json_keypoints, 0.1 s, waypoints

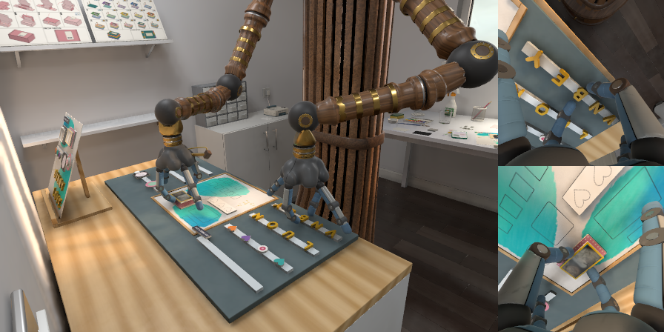R 673 -43 44, 0 0 -100, 100 0 0, 43, tips 0 -32 179, 135 0 167, 0 30 179, -134 0 166. L 465 326 42, 0 0 -100, -100 0 0, 38, tips 0 29 179, 146 0 158, 0 -28 179, -146 0 157. Base. Camera 1046 874 505, -55 -75 -36, -79 60 -6
{"right": {"points": [672.7, -42.9, 163.8, 641.3, -42.8, 43.8, 704.2, -42.9, 43.8], "thumb": [0.0, -32.1, 178.9], "index": [134.7, 0.0, 166.7], "middle": [0.0, 30.4, 178.9], "ring": [-134.0, 0.0, 166.5]}, "left": {"points": [465.2, 326.0, 161.8, 435.9, 326.0, 41.9, 493.7, 326.1, 41.7], "thumb": [0.0, 28.9, 179.4], "index": [145.7, 0.0, 157.6], "middle": [0.0, -28.5, 178.9], "ring": [-145.7, 0.0, 157.2]}, "base": [0.0, 0.0, 0.000]}

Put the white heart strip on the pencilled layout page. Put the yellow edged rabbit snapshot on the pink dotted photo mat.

{"right": {"points": [673.4, -42.0, 158.9, 648.9, -42.7, 39.0, 696.9, -42.9, 38.8], "thumb": [0.0, -30.3, 178.8], "index": [135.2, 0.0, 166.0], "middle": [0.0, 27.5, 177.7], "ring": [-134.1, 0.0, 166.4]}, "left": {"points": [464.2, 325.2, 156.3, 435.7, 325.6, 36.2, 493.8, 325.7, 36.5], "index": [146.2, 0.0, 157.3], "middle": [0.0, -28.8, 179.0], "ring": [-145.8, 0.0, 157.2]}, "base": [-0.1, -0.4, 0.000]}
